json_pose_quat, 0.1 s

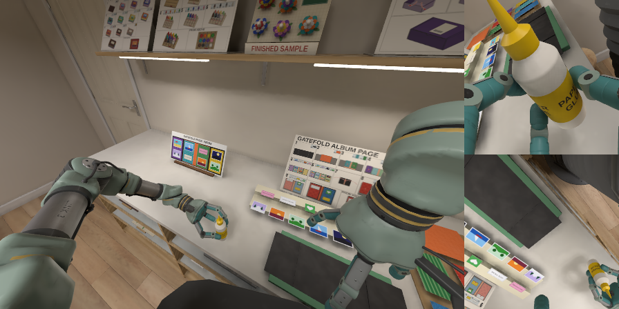R 272 -158 312, 0 0 -100, 0 100 0, 142, tips 0 -82 147, 71 41 147, -71 41 147. L 411 113 96, -27 -94 -21, -96 27 0, 34, tips 0 35 147, 17 -11 144, -16 -12 145. Base. Head 11 34. Camera 113 18 630, 81 16 -57, 20 -98 0
{"right": {"position": [0.272, -0.158, 0.312], "rotation": [0.001, -0.001, -1.000, 0.000], "gripper": 0.142, "thumb": [0.000, -0.082, 0.147], "index": [0.071, 0.041, 0.147], "middle": [-0.071, 0.041, 0.147]}, "left": {"position": [0.411, 0.113, 0.096], "rotation": [0.502, 0.469, -0.620, 0.378], "gripper": 0.034, "thumb": [0.000, 0.035, 0.147], "index": [0.017, -0.011, 0.144], "middle": [-0.016, -0.012, 0.145]}, "base": [0.000, 0.000, 0.000], "head": [0.200, 0.601]}

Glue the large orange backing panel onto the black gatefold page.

{"right": {"position": [0.271, -0.157, 0.312]}, "left": {"position": [0.417, 0.112, 0.102], "rotation": [0.503, 0.469, -0.620, 0.379], "gripper": 0.019, "thumb": [0.000, 0.013, 0.139], "index": [0.016, 0.000, 0.141], "middle": [-0.010, 0.007, 0.137]}}
